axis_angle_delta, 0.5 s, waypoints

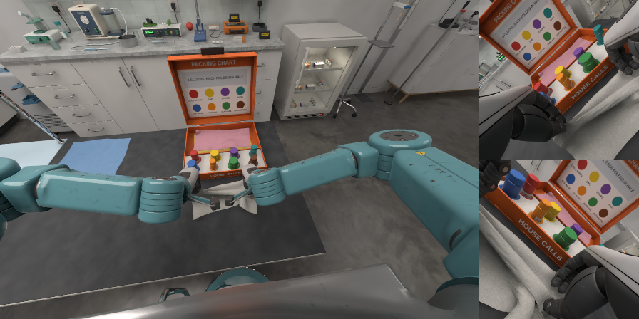R 419 -78 19, 0 0 -100, 100 0 0, 20, tips 15 29 124, 21 64 125, 4 64 125. L 395 90 69, 0 0 -100, -100 0 0, 0, tips 16 -57 120, 21 -69 125, 4 -67 123. Base. Head -8 52. Camera 155 -10 522, 61 -9 -79, -14 -99 0

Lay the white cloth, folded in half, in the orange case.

right position: 0.0 0.0 -0.3; rotation: 0.03 1.00 -0.01 5.1; gripper: 2.0; thumb: 0.0 0.1 0.0; index: 0.0 0.0 0.0; middle: 0.0 0.0 0.0
left position: 0.0 0.0 0.0; thumb: 0.3 -1.9 -1.1; index: 0.0 1.8 -0.5; middle: 0.0 0.2 -0.1
base: 0.0 0.0 0.0
